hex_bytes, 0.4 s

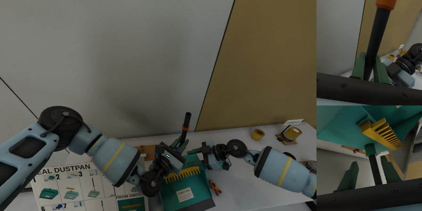R 152 593 291, -80 59 11, -17 -5 -98, 48. L 103 455 299, 65 3 76, 76 1 -65, 18. Base. Head 0 41. Camera 739, 0 66 75, 100 0 0

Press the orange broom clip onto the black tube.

8EA81861BA5F5E2C8C9157FC801803800800800E48800800800800800
